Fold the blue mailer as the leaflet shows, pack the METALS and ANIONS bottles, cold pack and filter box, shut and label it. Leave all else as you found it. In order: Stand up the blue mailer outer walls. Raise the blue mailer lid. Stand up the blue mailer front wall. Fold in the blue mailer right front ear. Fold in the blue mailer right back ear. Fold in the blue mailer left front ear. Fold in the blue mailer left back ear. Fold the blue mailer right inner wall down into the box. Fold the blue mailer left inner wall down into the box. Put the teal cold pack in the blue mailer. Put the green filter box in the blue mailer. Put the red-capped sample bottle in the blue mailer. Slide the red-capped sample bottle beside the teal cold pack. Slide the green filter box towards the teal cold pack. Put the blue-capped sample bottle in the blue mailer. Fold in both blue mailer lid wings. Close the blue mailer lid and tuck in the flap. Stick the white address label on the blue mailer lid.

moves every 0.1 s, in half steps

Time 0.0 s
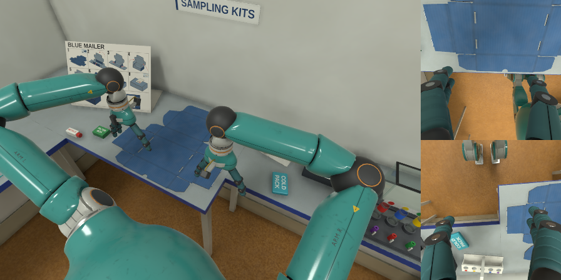C546 R505647345500600499414501551126t500425646i512574647m488574647e572600315 L429647388500600499586499449126t500575645i512426647m488426647e368586346

hold
R500496500 L500496500
R500486500e499504506 L500486500e496494503
R500472500e498502508 L500474500e493486505
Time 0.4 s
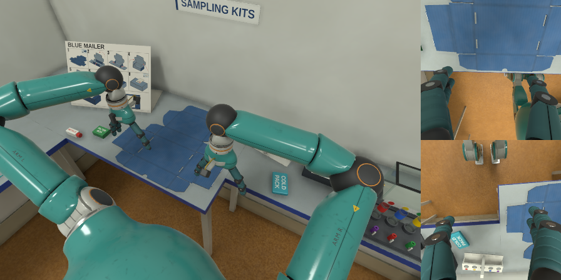C546 R505646345500600499414501551126t500425646i512574647m488574647e572600316 L429645388500600499586499449126t500575645i512426647m488426647e367586347

R500462500e494490506 L500462500e493478505
R500454500501500498500e494480503 L498452499500500500500e493476505
R498450499e493472501 L500450500501500498500e493474505
R498454499e495468497 L500456500e494472506
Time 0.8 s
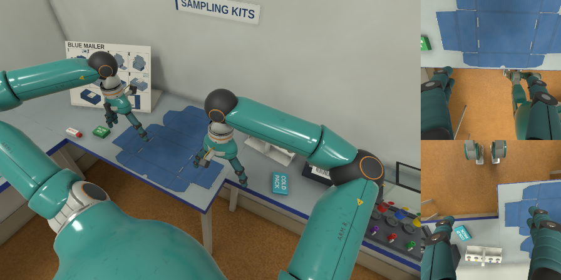C546 R505634345501600500414501550126t500425646i512574647m488574647e571596317 L429634388501600500586499449126t500575645i512426647m488426647e366581348

R500460500e497468496 L500460500e495474509
R500460500e496468495 L500458500502500501500e495474509
R500462500502500501500e497468494 L501462498e492476510
R501460498e498464492 L501460498e492478511
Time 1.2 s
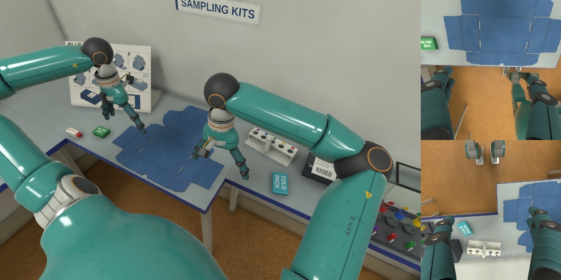C546 R505626345501600501414501550126t500425646i512574647m488574647e570589316 L429626388501600501586500449126t500575645i512426647m488426647e365575349

R501458498e494462490 L498458499e492482514
R498458499501500498500e491460491 L498458499e491492520
R498456499e491458488 L498458499e492514532
R500458500e492460486 L498460499501498498500e495546547
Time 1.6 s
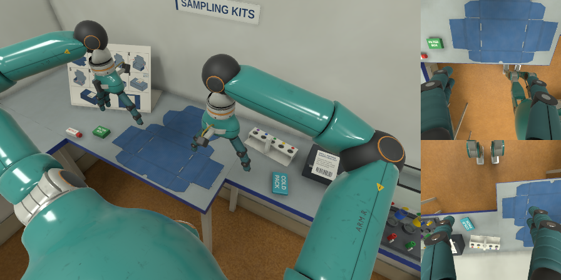C546 R505616345502600501414501550126t500425646i512574647m488574647e568580313 L429616387501600501586500449126t500575645i512426647m488426647e363573354

R500460500e493462485 L497460501e503552549
R500460500e492460482 L502460501e511524534
R500466500e490466481 L503468499499500502500e513500518
R502474501e489472478 L503474499e510492510
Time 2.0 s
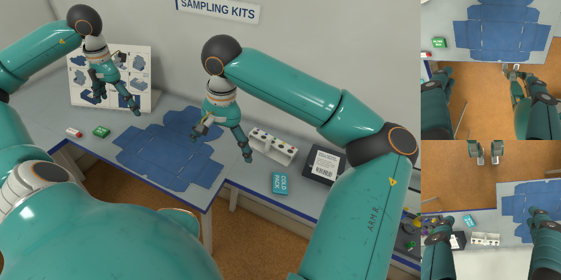C546 R505608345502600501414501551126t500425646i512574647m488574647e566571310 L429608387501600501586499449126t500575645i512426647m488426647e364580362

R501482503499500502500e488476475 L502482501497500501500e509490505
R501498503496500503500e493498487 L501498503496500503500
R503506504e497512501 L501506503
L501506503
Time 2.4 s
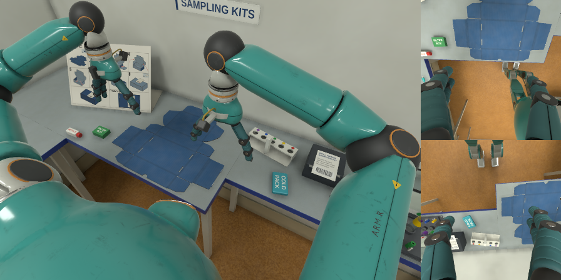C546 R505607345500600499414501550126t500425646i512574647m488574647e565570307 L429606388500600499586499449126t500575645i512426647m488426647e366579363

R500494500
hold
R499496497500500500500 L499496497500500500500
Rt500498499i500502499m500502499
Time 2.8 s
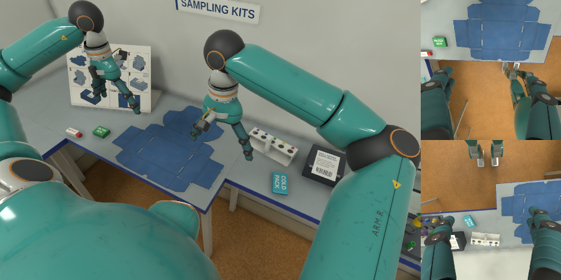C546 R505606345500600499414501550126t500425646i512574647m488574647e565570307 L429606388500600499586500449126t500575645i512426647m488426647e366579363

Rt500491495i500509496m500509496
Rt500482488i500519489m500519489
Rt500477483i500524485m500524485
Rt500481485i500520486m500520486
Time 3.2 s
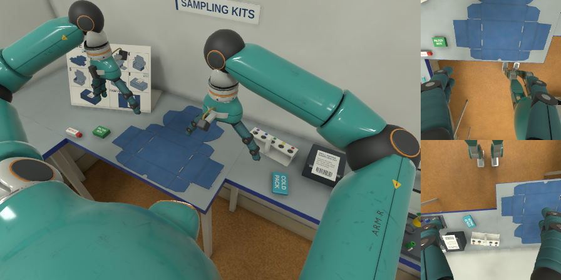C546 R505606345500600499414501550126t500405632i512594635m488594635e565570307 L429606388500600499586499449126t500575645i512426647m488426647e366579363

hold
Rt500496496
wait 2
Lt500502499i500498499m500498499
Lt500509495i500491496m500491496
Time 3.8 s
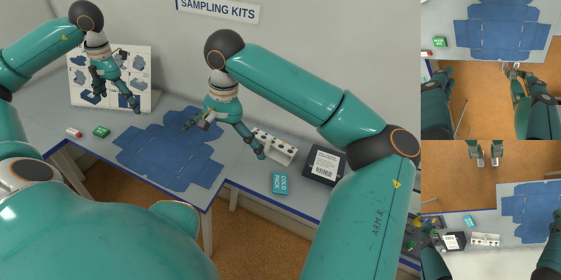C546 R505606345500600499414501550126t500398626i512602629m488602629e565570307 L429606388500600499586499449126t500575645i512426646m488426646e366579363

Lt500518488i500481489m500481489
Lt500523483i500476485m500476485
Lt500519485i500480486m500480486
Lt500510491
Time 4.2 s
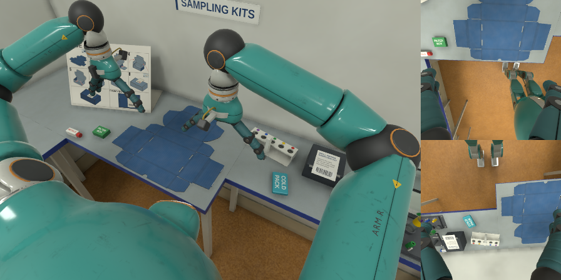C546 R505606345500600499414501550126t500398626i512602629m488602629e565570307 L429606388500600499586499449126t500595632i512405635m488405635e366579363

Lt500504496
hold
hold
R500494500t500505504i500495503m500495503 L500494500t500495504i500506503m500506503
R500490500e498480495 L500488500e501488498
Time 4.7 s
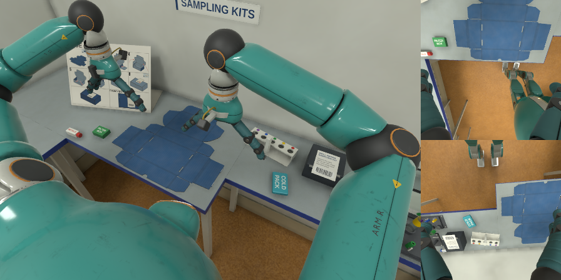C546 R505606345500600499414501550126t500399627i512601630m488601630e565570307 L429605388500600499586500449126t500601627i512399630m488399630e366579363

R500492500t500505504i500495503m500495503 Lt500495504
R500496500t500505504i500495503m500495503 Lt500495504i500506503m500506503
Rt500504504i500495503m500495503 Lt500496504i500505504m500505504
Rt500504504i500495503m500495503 Lt500496504i500505504m500505504
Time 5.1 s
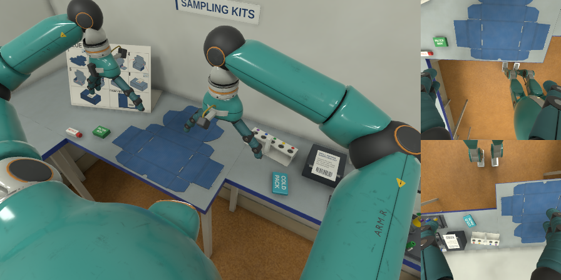C546 R505605345500600499414501550126t500406632i512594634m488594634e565568306 L429604388500600499586499449126t500595632i512408635m488408635e366577363

Rt500504504i500496503m500496503 Lt500496503i500505503m500505503
Rt500506504i500496502m500496502 Lt500494505i500508505m500508505 B500502500
Rt500507505i500493505m500493505 Lt500494504 B499505500
Rt500506504 Lt500495504 B498509500
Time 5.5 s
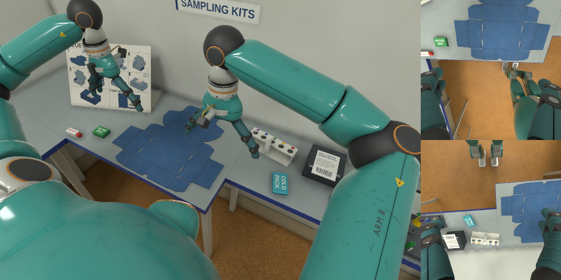C546 R505605346500600499414500550126t500412637i512588637m488588637e564568306 L428604388500600499586500449126t500589637i512415640m488415640e365577363

Rt500505503i500495503m500495503 L497500501t500494504i500504503m500504503 B498514501
Rt500505503i500495503m500495503 Li500504503m500504503 B498518501
Ri500495503m500495503 Lt500494504i500504503m500504503 B497521501
Rt500503502 Lt500495503i500505503m500505503 B497524501
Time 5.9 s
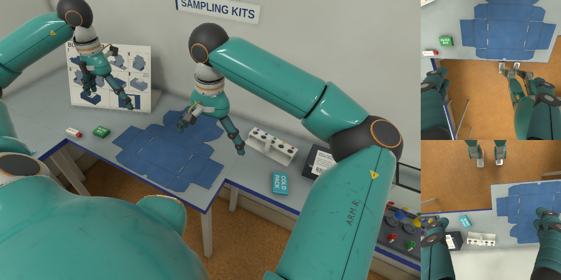C546 R497605349500600499414500550126t500418641i512582642m488582642e557568309 L421604391500600499586500450126t500583641i512419643m488419643e358577366

Rt500503502i500496503m500496503 Lt500495502i500506503m500506503 B496527501
Ri500496503m500496503 Lt500496502i500506503m500506503 B496529501
Rt500503502i500496503m500496503 Lt500497502i500505502m500505502 B495532501
Rt500503502i500494503m500494503 Li500505501m500505501 B495534501
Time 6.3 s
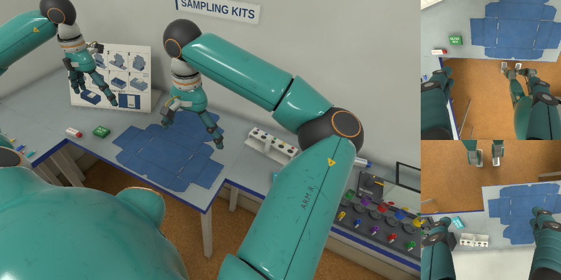C546 R487605353500600499413500550126t500420643i512578644m488578644e545568315 L410604395500600499587500450126t500578644i512425646m488425646e346577370

Rt500503502i500493502m500493502 Lt500496501i500506500m500506500 B495536501
Rt500504502i500493501m500493501 Lt500495501i500505500m500505500 B495537501
Rt500505501i500495500m500495500 Lt500495500i500505500m500505500 B495537501
Rt500505501i500496500m500496500 Lt500495500i500505500m500505500 B495537502
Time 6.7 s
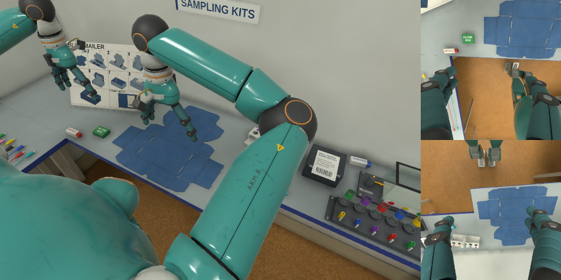C546 R470605360500600499413501550126t500425645i512569647m488569647e529568321 L393604402500600499587499450122t500572646i512433647m488433647e330577376

Ri500496500m500496500 Lt500496500i500505500m500505500 B494537502
Rt500505500i500496500m500496500 Lt500496500i500504500m500504500 B494537501
Ri500496500m500496500 Lt500496500i500504500m500504500 B495536501
Rt500504500i500496500m500496500 Lt500496500i500504500m500504500 B495534501
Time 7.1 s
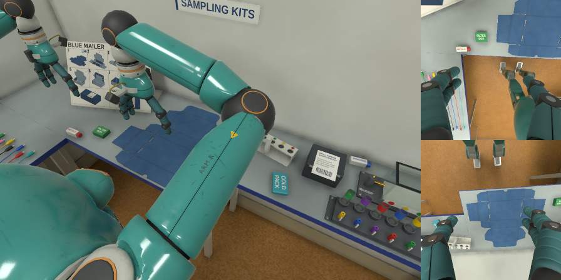C546 R454604366500600499413501549115t500431646i512564647m488564647e514567328 L377604408500600499587499451110t500566646i512439647m488439647e314577382

Rt500504500i500496500m500496500 Lt500496500i500504500m500504500 B495532501
Rt500504500i500496500m500496500 Lt500496500i500505500m500505500 B496530501
Rt500504500i500496500m500496500 Lt500496500i500505500m500505500 B497527501
Rt500504500i500496500m500496500 Lt500496500i500505500m500505500 B497524501
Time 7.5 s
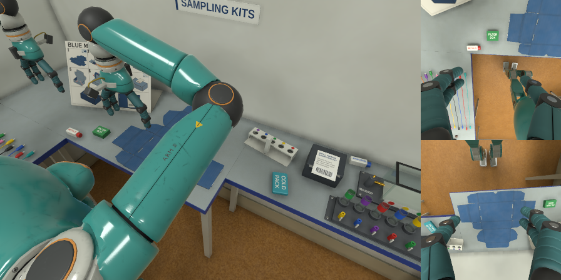C546 R441604371500600499413501549106t500436646i512559647m488559647e501567333 L364604413500600499587499451100t500561646i512444647m488444647e302577387

Rt500504500i500496500m500496500 Lt500496500i500505500m500505500 B497521501
Rt500503500i500496500m500496500 Lt500496500i500505500m500505500 B497517501
Rt500503500i500496500m500496500 Lt500496500i500505500m500505500 B498513501
Rt500503500i500496500m500496500 Lt500496500i500505500m500505500 B499510500
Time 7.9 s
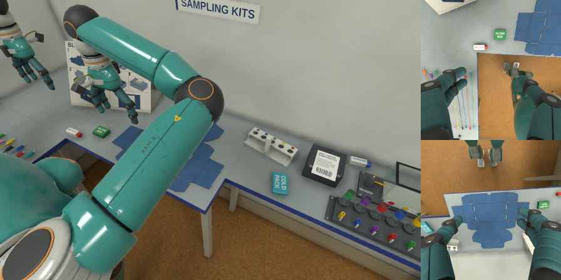C546 R433605374500600499413501549097t500441646i512555647m488555647e494567336 L356604416500600499587499451089t500556646i512450647m488450647e294577389

Rt500504500i500496500m500496500 Lt500496500i500505500m500505500 B499506500
Rt500504500i500496500m500496500 Lt500496500i500505500m500505500
Rt500504500i500496500m500496500 Lt500495500i500505500m500505500
Rt500504500i500496500m500496500 Lt500495500i500505500m500505500
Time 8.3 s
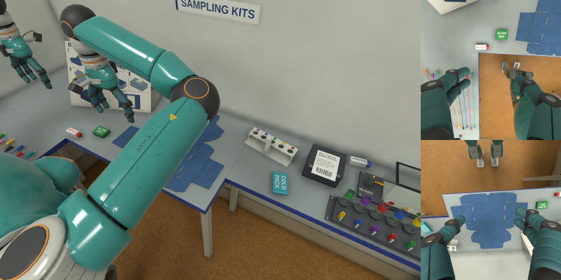C546 R432605375500600499413501549087t500445646i512550647m488550647e492567337 L355604416500600499587499451078t500551646i512456647m488456647e292577390

R500500500t500504500i500496500m500496500 Lt500495500i500505500m500505500
Rt500504500i500496500m500496500 Lt500496500i500505500m500505500
Rt500504500i500496500m500495500 Lt500496500i500505500m500505500
Rt500504500i500495500m500495500 Lt500496500i500505500m500505500
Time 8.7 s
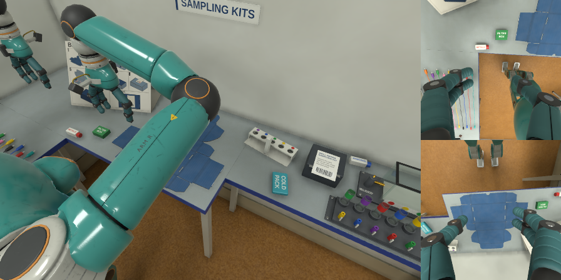C546 R432605375500600499413501549078t500450646i512545647m488545647e492567337 L355604416500600499587499451067t500546646i512461647m488461647e292577390

Rt500504500i500495500m500495500 Lt500496500i500505500m500505500
Rt500504500i500495500m500495500 Lt500495500i500505500m500505500
Ri500495500m500495500 Lt500495500i500505500m500505500
Rt500503500i500495500m500495500 Lt500495500i500505500m500505500
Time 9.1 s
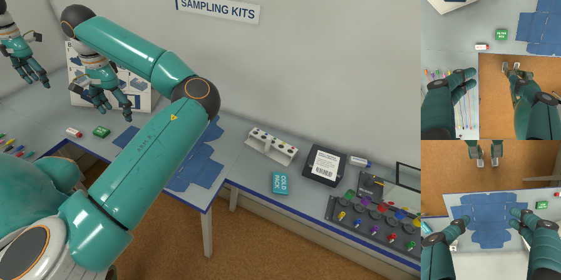C546 R432605375500600499413501549068t500454646i512540647m488539647e492567337 L355604416500600499587499451056t500541646i512467647m488467647e292577390

Rt500504500i500495500m500495500 Lt500495500i500505500m500505500
Rt500504500i500495500m500495500 Lt500495500i500505500m500505500
Rt500504500i500495500m500495500 Lt500495500i500505500m500505500
Rt500505500i500495500m500495500 Lt500495500i500505500m500505500
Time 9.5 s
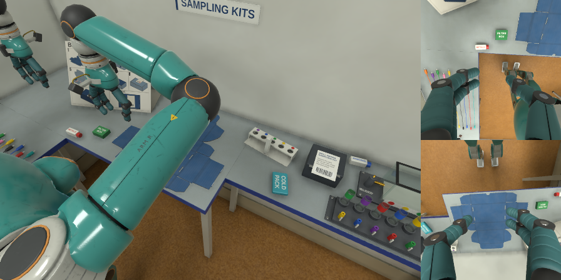C546 R432605375500600499413501549058t500459646i512534647m488534647e492567337 L355604416500600499587499451045t500535646i512473647m488473647e292577390

Rt500505500i500495500m500495500 Lt500495500i500505500m500505500
Rt500505500i500495500m500494500 Lt500494500i500505500m500505500
Rt500505500i500494500m500494500 Lt500494500i500505500m500505500
Rt500506500i500494500m500494500 Lt500494500i500505500m500505500
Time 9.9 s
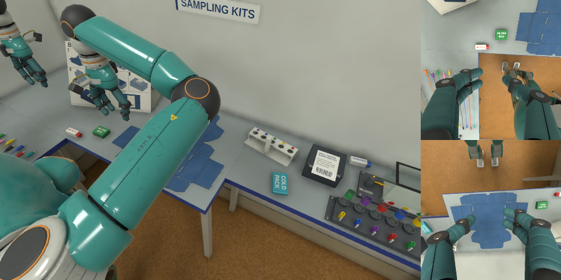C546 R432605375500600499413501549046t500465646i512528647m488527647e492567337 L355604416500600499587499451032t500528646i512479647m488479647e292577390

Rt500506500i500494500m500494500 Lt500494500i500505500m500505500
Rt500506500i500494500m500494500 Lt500494500i500505500m500505500
Rt500506500i500494500m500494500 Lt500494500i500505500m500505500
Rt500506500i500494500m500494500 Lt500494500i500505500m500505500
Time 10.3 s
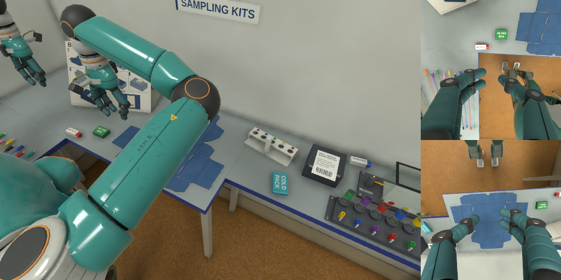C546 R432605375500600499413501549033t500471646i512522647m488521647e492567337 L355604416500600499587499451021t500522646i512484647m488484647e292577390

Rt500506500i500494500m500494500 Lt500494500i500505500m500505500
Rt500506500i500494500m500494500 Lt500494500i500505500m500505500
Rt500506500i500494500m500494500 Lt500494500i500505500m500505500
Rt500506500i500494500m500494500 Lt500494500i500506500m500506500
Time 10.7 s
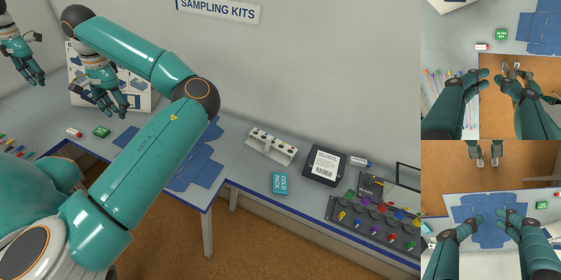C546 R432605375500600499413501549019t500478646i512515647m488514647e492567337 L355604416500600499587499451008t500514646i512489647m488489647e292577390

Rt500506500i500494500m500494500 Lt500494500i500506500m500506500
Rt500506500i500494500m500494500 Lt500494500
Rt500506499i500494499m500494499 Lt500496498i500503498m500503498
Rt500506499i500495499 Lt500489495i500509496m500509496
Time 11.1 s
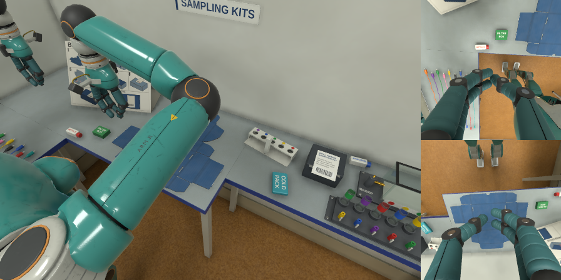C546 R432605375500600499413501549003t500487646i512507647m488507647e492567337 L355604416500600499587499451000t500507646i512496647m488496647e292577390

Rt500506500 Lt500481489i500515492m500515492
R502500501t500505500i500498500m500499500 L502502496498498499500t500483491i500514494m500514494
R507502504504504502500t500505500e508496493 L508510486487492495500t500491496i500507497m500507497e497494496
R513502509507508504500t500503498i500497499m500497499e518490485 L514520474472482489500t500498499i500502499m500502499e491486491
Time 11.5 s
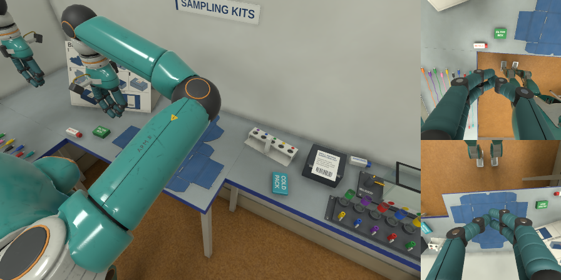C546 R432605375500600500413500550000t500493646i512504647m488505647e493567336 L355605415502600495588496453000t500504644i512498645m488498645e292577389

R521502516511512508500t500510495i500491496m500491496e530488475 L525530454454470484500t500501500i500499500m500499500e487484486
R528504520515518510500t500518489i500485492m500485492e536498472 L531536439438460480500e484496484
R533506523517522511500t500518490i500486493m500485493e539508471 L535530440430452478500
R535506524515522510500t500511495i500492496m500492496 L536516447428448481500
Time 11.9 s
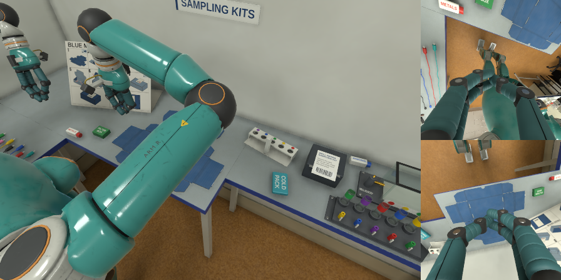C546 R438606380494599511421488560000t500497643i512501645m488501645e500567331 L362611402522588457595470488000t500506644i512497646m488497646e289576386

R538506523513524509500t500503499i500497499m500497499 L537502457427448483500
R538506523513524509500t500498500i500501500m500501500 L541488468428448486500i500501500m500501500
R538508523512526511500t500499500i500501500m500501500 L543478480429448488500
R539510524510528510500 L547472494428450490500
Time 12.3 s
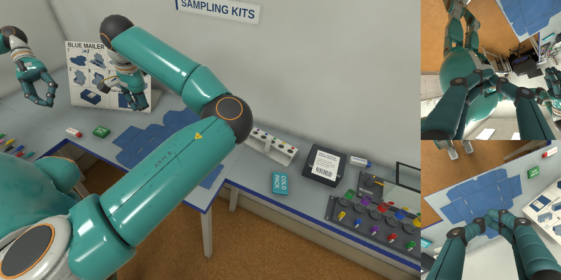C546 R445607384490597521432478570000t500494644i512502646m488502646e507570325 L371609394549557434587468537000t500506644i512497646m488497646e286579383

R539514524506530510500e520526484 L549466511428450490500
R539518524503532511500e517528486 L548462524428450490500t500498500i500502500m500502500
R539522524501532510500 L550462539429450493500
R541522525501532510500 L550462550428452495500
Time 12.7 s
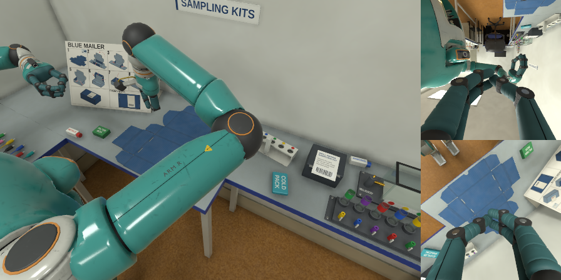C546 R455611391488595528455469584000t500494644i512503646m488503646e511575321 L384599399580512441559502581000t500506645i512497647m488497647e284582382

R541530525498534512500i500499500 L550468562428452495500t500499499i500500499m500500499
R539532524496536511500 L549474573429452496500t500499500
R539536524493538512500m500499500 L550482584427450496500
R539542524491538513500t500501500 L549492590428450497500t500497499i500502499m500502499
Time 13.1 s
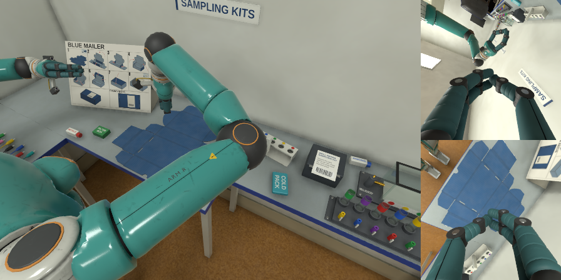C546 R464618396487595529483469594000t500494644i512503646m488503646e513580319 L395593416596486476528549583000t500505645i512497646m488497646e284587383

R542546523488540514500 L546506596429450500500t500498499
R545550522488542514500 L541518600427450501500i500502500m500502500
R544552520488542514500 L537534600427448504500
R545556518485542515500 L531550597427446508500
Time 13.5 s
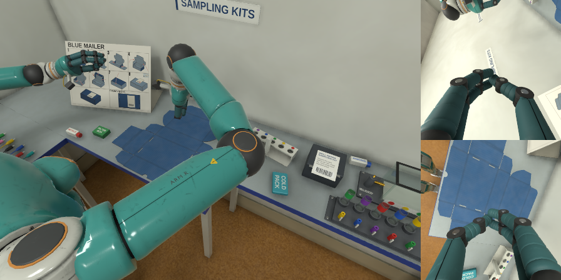C546 R472627400485596525512477597000t500494645i512503646m488503646e513586320 L403596436598485516504583555000t500505645i512497646m488497646e287595385

R544556515484542516500 L523566588429446513500i500501499m500501499
R543558510484542516500 L515580577429448518500t500499499
R542556507486540517500 L506588565429450521500
R539552503488536518500 L499592552432452524500t500498499i500502499m500502499
